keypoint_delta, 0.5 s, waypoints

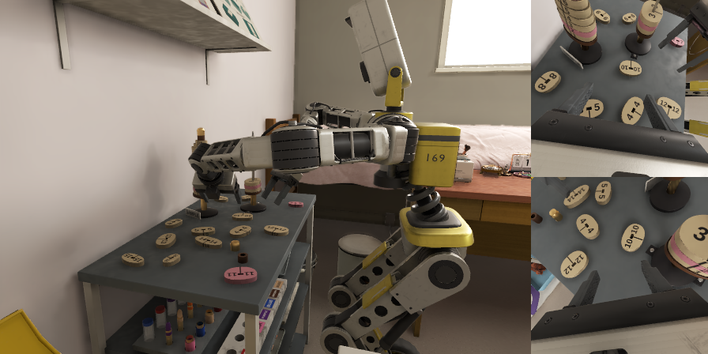R 21 320 1062, -53 79 -31, -51 0 86, 74. L -127 284 935, 11 71 70, 99 0 -15, 90. Base. Camera 391, 0 23 97, 100 0 0

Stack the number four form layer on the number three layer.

R424511423546488471498488430 L478514432498499506487499497 B500500500
